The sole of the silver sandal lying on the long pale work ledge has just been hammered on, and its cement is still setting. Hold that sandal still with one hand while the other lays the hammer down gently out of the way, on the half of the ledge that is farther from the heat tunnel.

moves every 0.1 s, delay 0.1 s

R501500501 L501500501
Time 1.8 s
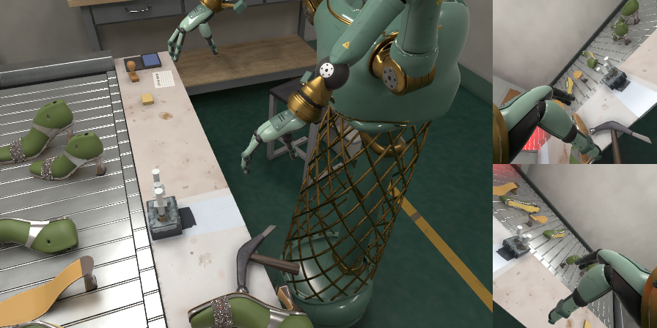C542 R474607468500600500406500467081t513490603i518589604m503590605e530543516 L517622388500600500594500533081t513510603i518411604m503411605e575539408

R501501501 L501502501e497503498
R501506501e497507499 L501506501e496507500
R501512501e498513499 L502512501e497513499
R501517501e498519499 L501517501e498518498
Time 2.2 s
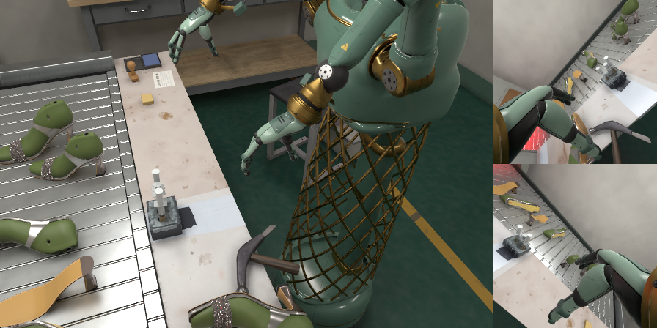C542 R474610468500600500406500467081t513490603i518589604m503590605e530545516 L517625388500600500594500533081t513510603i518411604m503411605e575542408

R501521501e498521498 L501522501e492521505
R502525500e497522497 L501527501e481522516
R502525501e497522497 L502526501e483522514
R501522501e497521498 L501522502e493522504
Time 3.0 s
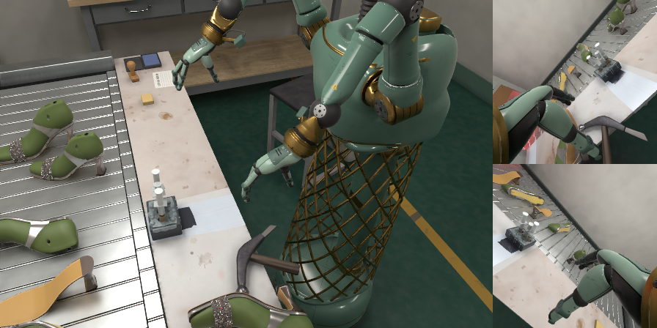C542 R474629468500600500406500467081t513490603i518589604m503590605e529563515 L517644388500600500594500533081t513510603i518411604m503411605e570560413

R501520501e497522499 L501520501e499522496
R500520501e498522499 L501520501e499521497
R501520501e498522499 L501521501e498522498
R502522501e498522499 L501522501e495522500
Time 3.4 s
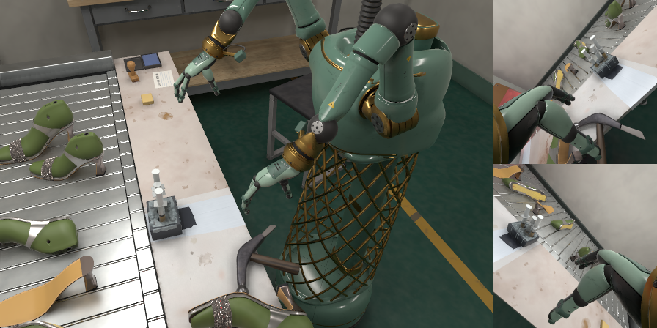C542 R474637468500600500406500467081t513490603i518589604m503590605e529570515 L517652388500600500594500533081t513510603i518411604m503411605e571566413

R502521501e497522499 L502521501e496521500
R501519501e497521500 L502519501e500521496
R501518501e498521500 L501519500e501521495
R501519500e498522499 L501520500e499522497
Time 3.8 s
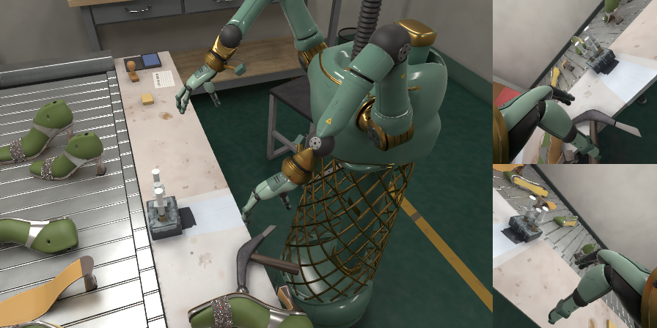C542 R474647468500600500406500467081t513490603i518589604m503590605e529581516 L517662388500600500594500533081t513510603i518411604m503411605e571577412

R501520500e497522499 L501520501e500522496
R501518500e498522500 L501518501e507521488
R501512501e498519502 L501513501e514519481
R501506501e498511501 Le509511487
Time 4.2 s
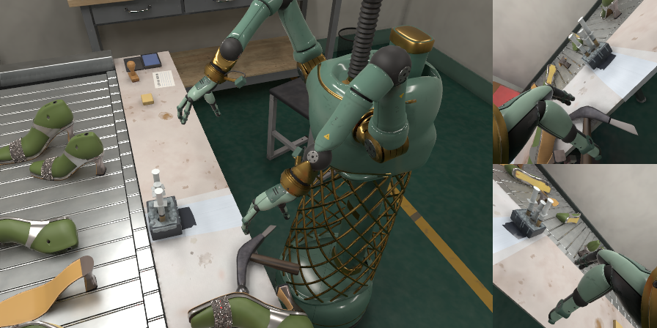C542 R474654468500600500406500467081t513490603i518589604m503590605e529588516 L517669388500600500594500533081t513510603i518411604m503411605e572584411

hold
R501500501
hold
hold
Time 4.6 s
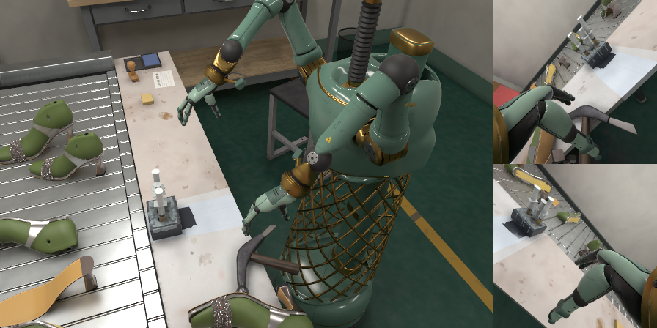C542 R474654468500600500406500467081t513490603i518589604m503590605e530590516 L517670388500600500594500533081t513510603i518411604m503411605e576587407

L501501500
Re490507508
R502501500e483513516
R501501501e480517518
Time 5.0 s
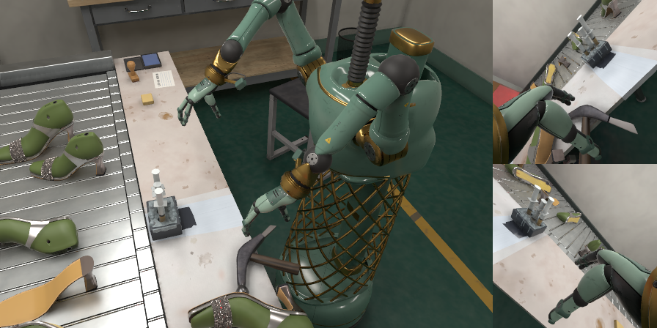C542 R475655468500600500406500467081t513490603i518589604m503590605e528591518 L517670388500600500594500533081t513510603i518411604m503411605e576587407

Re480518517
Re480520515
Re480521513
Re481523511 Le495500502
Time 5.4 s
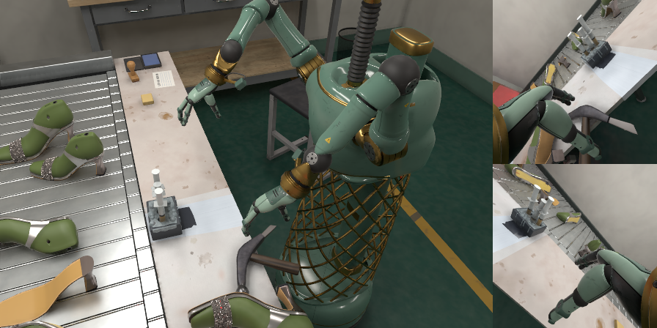C542 R474655468500600500406500467081t513490603i518589604m503590605e520598526 L517670388500600500594500533081t513510603i518411604m503411605e576587407

R502500499t500504501i500495501m500495500e484521507 L501500500t500496501i500505501m500505500
R503501495499499500500e489513500 L500499496500498500500e501503491
R506502487497499499500t500504501m500495500 L500498488500494500500t500496501e499503492
R509504476495498498500t500506501i500498501m500499500 L497495479500490500500t500495501i500502501m500501500e503506482
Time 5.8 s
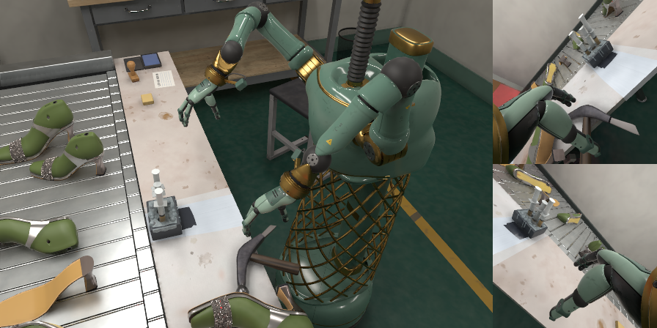C542 R475655466500600499406500466079t513493604i518584605m503585605e514606529 L517669387500600500594500535079t513507604i518416605m504415605e577587405

R513505466494496498500t500501500i500499500m500499500 L496494471500487500500t500499500i500499500m500501500e505509476
R515506459493495498500i500499500 L495493466500485500500i500500499e501509479
R517507455491495497500 L495492465499484501500i500500499e496508484
R517508454490495496500 L494491465499483501500e493508488
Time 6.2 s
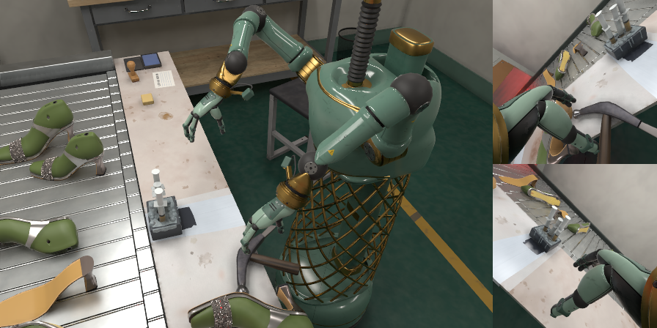C542 R481658448505599488408500460076t513495604i518583606m503584605e511606518 L515666372500600501583499556077t513505604i518416605m504416605e579591395

R517507455490495497500i500501500 L494490465499483500500e490508490
R516507456490495497500 L494490466499484500500
R516507456490495497500 L494491466499484500500
R517507455490495497500 L494494465499484500500
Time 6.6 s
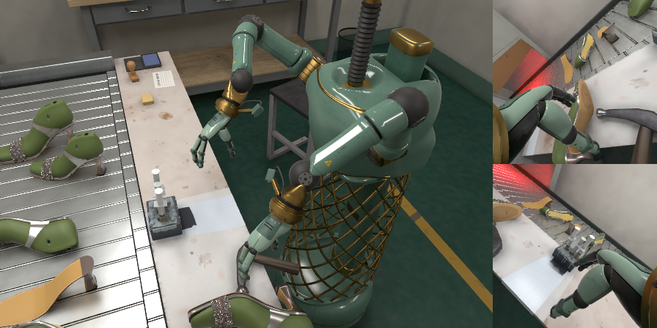C542 R488660430511597477411499455077t513495604i518584606m503584605e509607508 L512663358500600501569499573077t513505604i518416605m504416605e577594392

R517507454490495497500e497515467 L494498466499484501500
R516507455490495497500e498518467 L494505469499484501500
R516507455490495497500e500520467 L495510475498486500500
R516508455490495497500 L498512487498492500500
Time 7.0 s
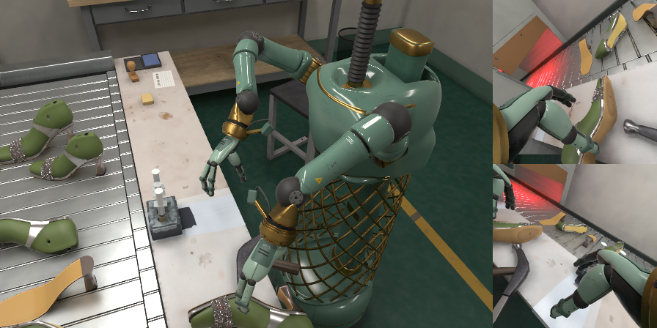C542 R496664406519591464415497448077t513495604i518584606m503584605e509614490 L509665342500600501548499588077t513505604i518416605m504416605e567600387

R516508456490495497500 L500510497
R517509456490495497500e507530466 L501505501
R516513458490495498500
R513519465491496498500
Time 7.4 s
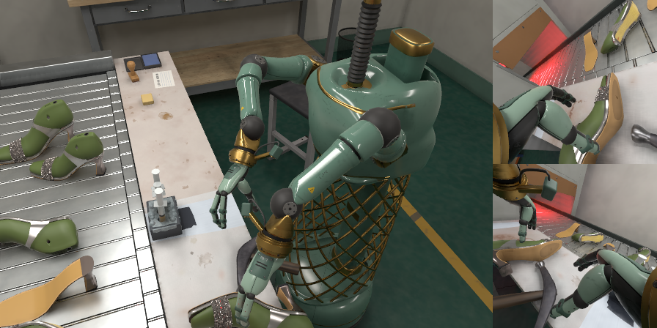C542 R503667388526586455418494442077t513495604i518584606m503584605e512622480 L509668340500600500546500589077t513505604i518416605m504416605e565601387

R509522474493498499500
R505519487496499500500
R503514497
R501507502
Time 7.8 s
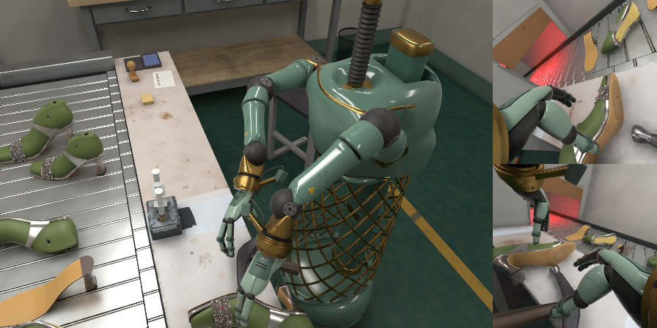C542 R506676378529582450420492440077t513495604i518584606m503584605e516632470 L509668340500600500546500589077t513505604i518416605m504416605e565601387

hold
R501500503500500500500
hold
R502500503
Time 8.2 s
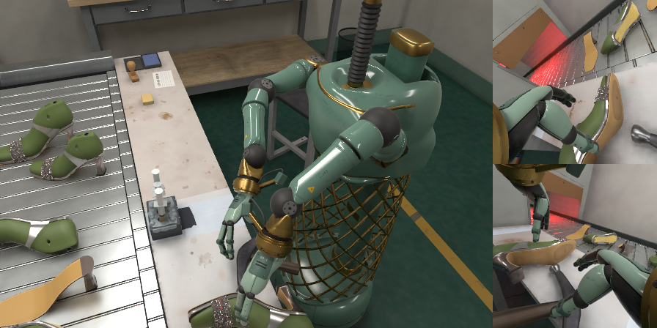C542 R506677378529581450420492440077t513495604i518584606m503584605e516634469 L509667340500600500546500589077t513505604i518416605m504416605e565601388

hold
hold
R502500504
R503500506 L502499503
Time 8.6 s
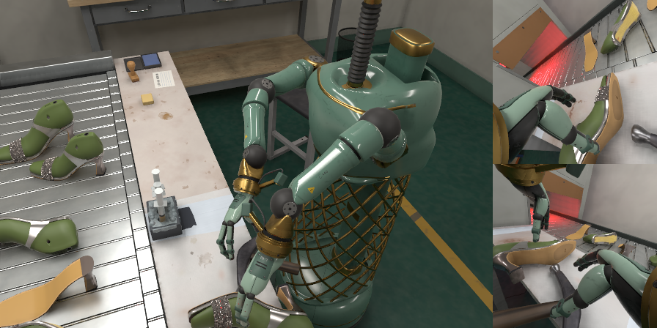C542 R506677378529582450420491440077t513495604i518584606m503584605e516634469 L509668340500600500546500589077t513505604i518416605m504416605e565601387

L502499504
hold
hold
hold
R502503503 L501507501
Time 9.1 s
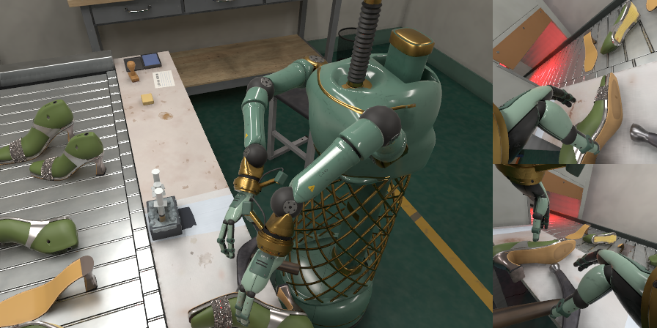C542 R506677379529582450420491440077t513495604i518584606m503584605e516633470 L509667341500600500546500589077t513505604i518416605m504416605e565601388

R501506503 L500515501
R500513502 L500526501500499500500
R500518502 L500534501
R501520502 L501529501
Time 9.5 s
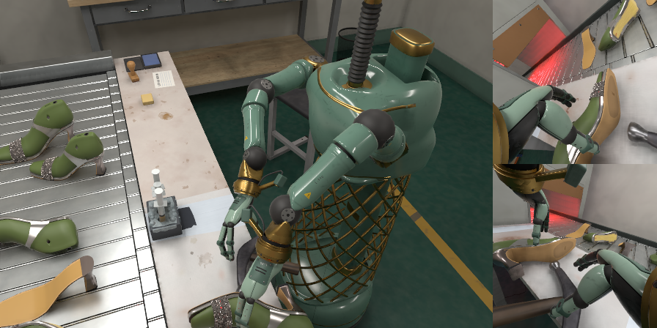C542 R506680378529582450420491440077t513495604i518584606m503584605e516635470 L509674341500600500545500589077t513505604i518416605m504416605e562603388

R502518503 L501519502t500495500i500506500m500504500
R502514504 L502509503i500507500m500505500
R502509504 Lt500495500i500507500m500505500
R503507504 L502500502t500495500i500507500m500505500
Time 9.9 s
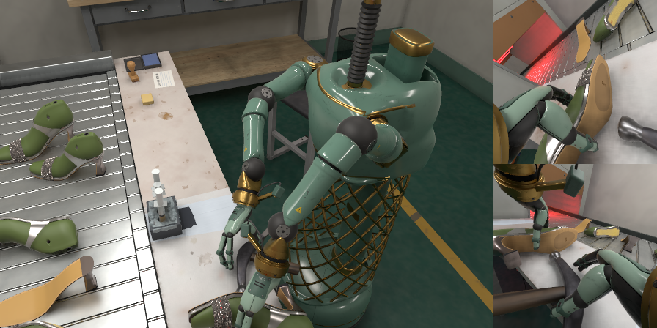C542 R505688378529581450420492440077t513495604i518584606m503584605e517639468 L509683340500600500545500589069t513502605i518421605m504419605e556606389

R502506504t499501500 Lt500495500i500507500m500505500
Rt497501500 Lt500495500i500507500m500505500
R501502503 Lt500495500i500501500m500505500
Rt495501500 Lt500495500m500505500
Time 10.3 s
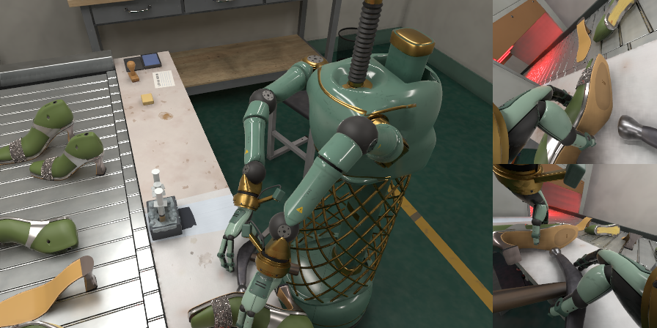C542 R506690378529582450420492440077t516494604i518584606m503584605e517641468 L509683340500600500545500589056t513496604i518428605m504425605e556606388

Rt496506500i500497500m500496500 Lt500495500m500505500
Ri500496500m500495500 Lt500495500m500505500
Rt497506500i500496500m500495500 Lt500496500m500499500
Rt497507500i500497499m500495500 Lt500496500i500504501m500502500
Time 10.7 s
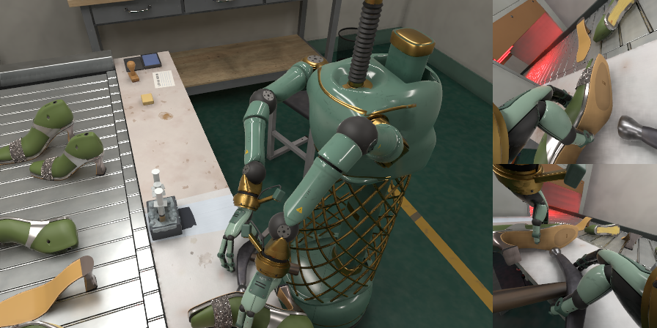C542 R506690378529582450420492440071t516497604i518580606m504581605e517641468 L509683340500600500545500589051t513491605i518427605m504429605e556607388

Rt496507500i500497499m500495500 Lt501483498i500513500m500507499
Rt496507500i500496500m499495500 Lt502470493i499522497m500513498
Rt497507500i500494500m499495500 Lt503461487i499527494m500516496
Rt497507500i500494500m499495500
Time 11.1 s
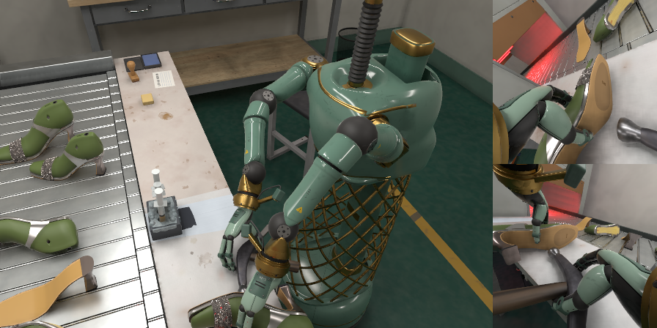C542 R506690378529582450420491440064t515502604i518577605m504579605e517641468 L509683340500600500545500589047t513489604i518429606m504429605e556607388

Rt498503500i500495500m499495500 Lt503460486i500528493m500516496
Rt498502500i500500501m499495500
Ri500501500m499495500
Rm499495500
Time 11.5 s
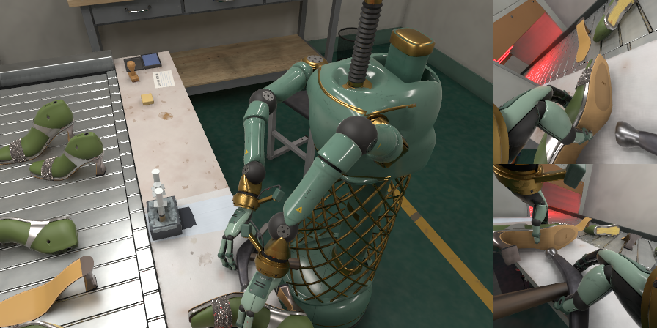C542 R505690378529582450420491440059t514503604i518574605m504576605e517641468 L509683341500600500545500589046t513489605i518430605m503430605e556606388

Ri500501500m500498501
Rt499517500i500491500m500495500
Rt500533495i500481498m500490499
Rt502544489i499473496m500485498
R501501503m499488498
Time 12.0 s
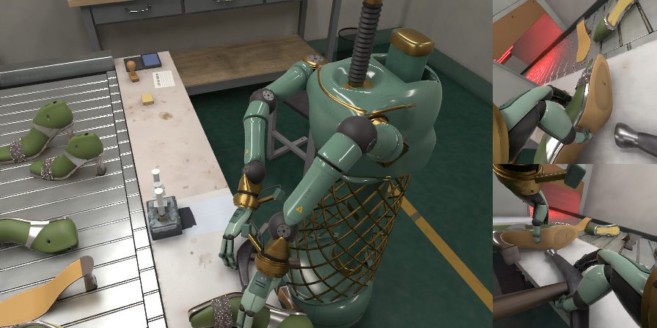C542 R506690379529582450420491440052t514506604i518571605m504571604e517641468 L509683341500600500545500589046t513489605i518430605m503430605e556607388

R499501505t503544486i499472494m499492499
R495501509500499500500t503544485e493503507
R490501516t502542486
R487501524500498500500t502543484i500469491m500491499
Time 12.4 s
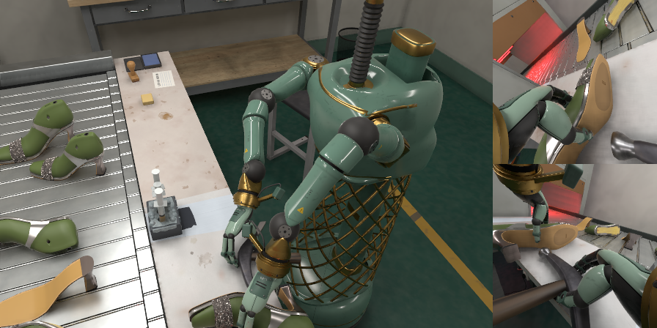C542 R505690380529582450421491439038t514516604i517569606m504564604e516641469 L510683340500600500545500589046t513489605i518430605m503430605e556607388

R487501527i500467489m500487498
R487500529500498500500
R487501530500497500500 Lt504460486
R487501530501497499500
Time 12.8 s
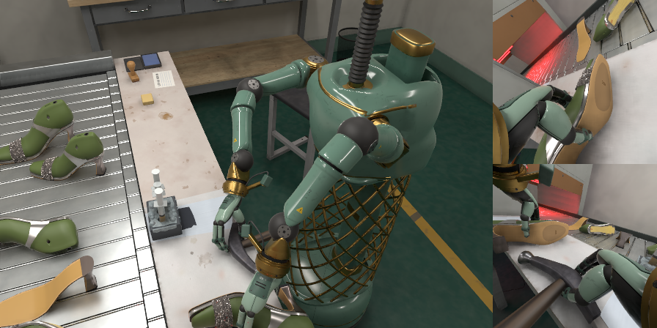C542 R499690390530581450423490437029t513521604i512564605m503561604e508639478 L509683340500600500545500589046t513489605i518431605m503430605e556607388

R487501530501498499500
R487501530501498499500
R488501528501498499500t505534484
R490501525501498500500
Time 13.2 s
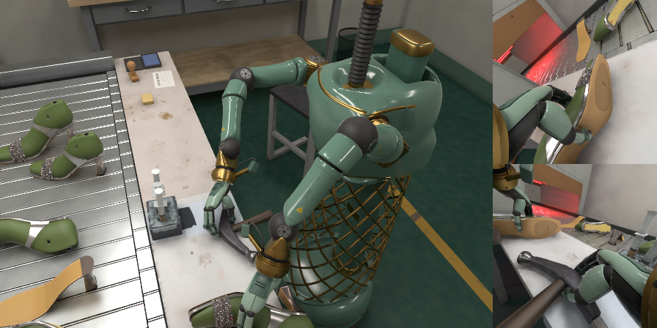C542 R492690401533581452426491433029t512521604i513564605m504561604e503636488 L509683340500600500545500589046t513489605i518430605m503430605e556607388

R494501520
R497500514t503527490i504475492m500492498
R500500509500500499500t501510498i502492499m500497500
Rt500499500i499501500m500501500
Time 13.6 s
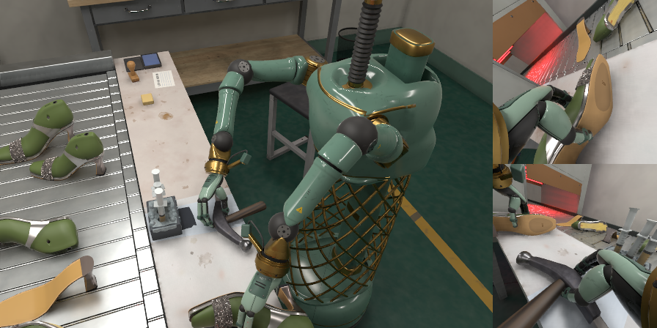C542 R489690408533582453427491432029t512521604i515564605m504560604e502632493 L509683340500600500545500589046t513489605i518431605m503430605e556607388

Rt500498500i498502500m500503500
Rt501497500i498503500m500504500
Rt501496500i498503500m500505500
Rt501484500i500511500m500512501
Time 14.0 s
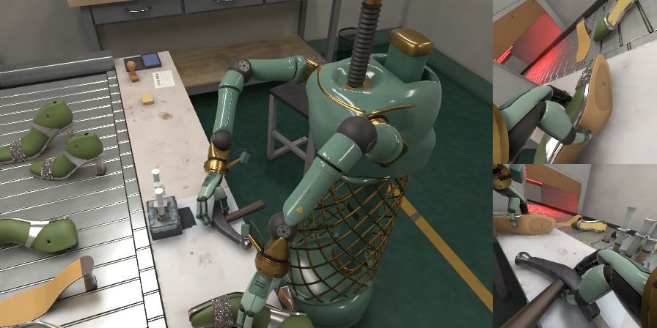C542 R489689408534581453427491432036t512518604i513568605m503564604e502631493 L509683341500600500545500589046t513489605i518430605m503430605e556606388

Rt501481500i501510500
Rt501481500i503505500m500507501
Rt501487499i503499500
Ri503498500 Lm501516497
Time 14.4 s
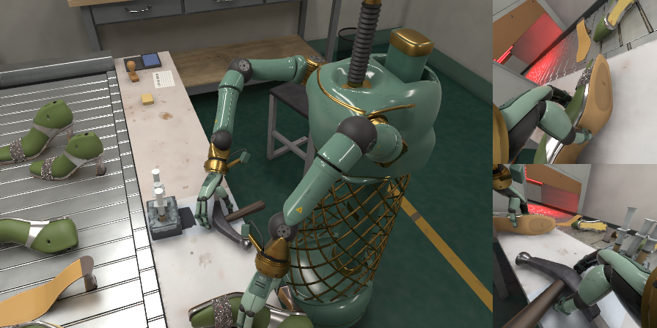C542 R489689408534581453427491432063t513500604i515576606m503574605e502631493 L509683341500600500545500589046t513489605i518430605m503430605e557606388

R503496502t500498499
R504492502501501500500t500512501i501496500m500497499e502494498
R505493502503505501500t500527501i500487500m500492499e498503504
R504493502504510502500t499505501i500501500m500501500e497506505
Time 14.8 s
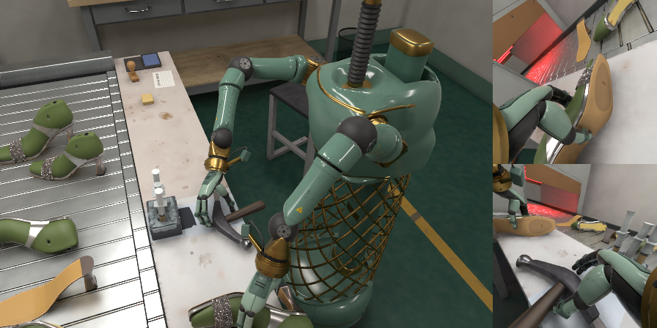C542 R489687408532583454425493434053t512505605i517570606m503571605e502630493 L509683341500600500545500589046t513489605i518430605m504430606e557607388

R503493501505514502500t501499500e500502500 Lm500516496
R503493500506515503500t501492499e502500493
R503493501507515503500e505494489
R502493502507516503500t500499500
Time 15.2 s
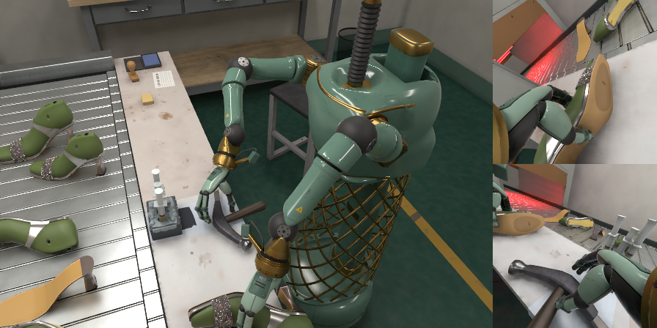C542 R489684408519588456413495451058t513504604i517575606m503574605e503629492 L509683340500600500545500589046t513489605i518431605m504430605e556606388

R502494501507516503500
R502494500507515502500
R502494500507515502500
R502494501506515503500
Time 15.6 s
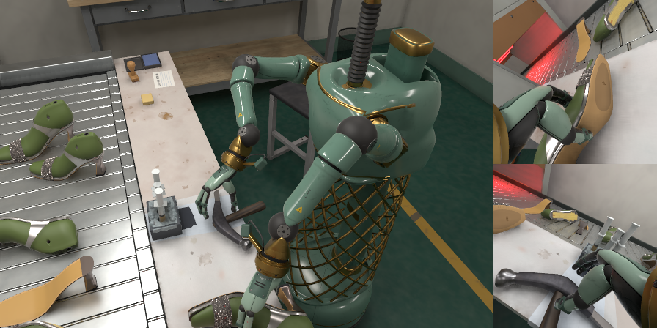C542 R489682408508592462405495470058t513504605i517575606m503575605e506625487 L509683341500600500545500589046t513489605i518431605m504430605e557606388

R501494500506516503500e511503480
R501494499507516503500
R501495499507514502500
R501495499506513502500
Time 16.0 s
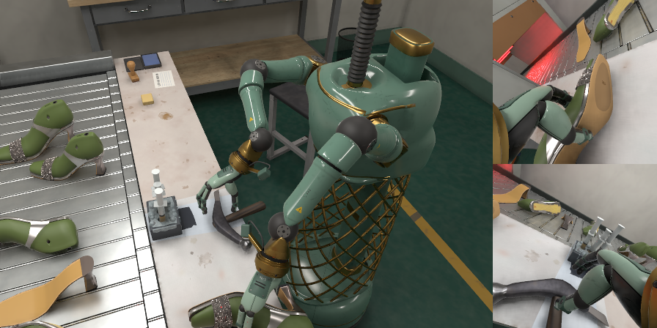C542 R489679407495596472400493495058t513504605i517575606m503575605e513624476 L509683340500600500545500589046t513489605i518431605m504430605e556606388

R501497500503508502500
hold
R501500502500500500500
R501500502
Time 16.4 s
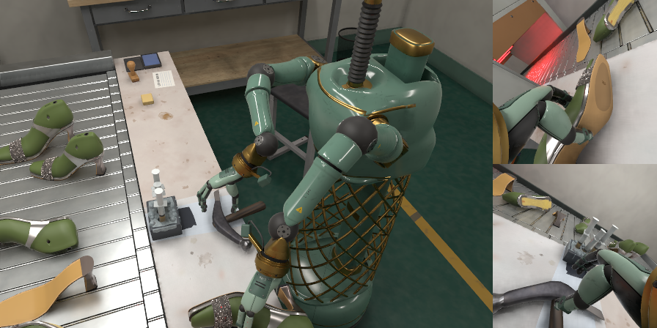C542 R489678407491597476400491502058t513504605i517575606m503575605e516625473 L509683340500600500545500589046t513489605i518431605m504430605e556606388

hold
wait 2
R500500501
hold
hold
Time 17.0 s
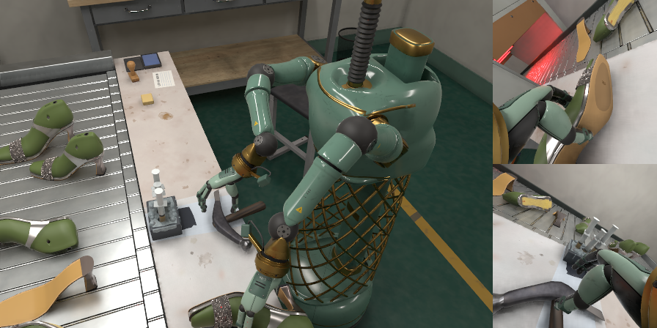C542 R489679407492597476400492501058t513504605i517575606m503575605e516625473 L509683340500600500545500589046t513489604i518431605m504430605e556606388

hold
hold
hold
hold
hold
hold
Lt504460485
hold
hold
Lt504460486
hold
hold
hold
Lt505460486
hold
hold
hold
hold
hold
hold
hold
hold
Lt504460486
hold
hold
hold
hold
hold
Li499527493
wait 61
Lm501515496
hold
hold
hold
hold
hold
hold
hold
hold
hold
hold
hold
hold
hold
hold
hold
hold
hold
hold
hold
hold
hold
hold
hold
hold
hold
hold
hold
hold
hold
hold
hold
hold
hold
hold
hold
hold
hold
Lm500515496
hold
hold
hold
hold
hold
hold
hold
hold
hold
hold
hold
hold
hold
hold
hold
R502502499501495501500i500501500
R504505496503490501500t500504500i500498500m500498500
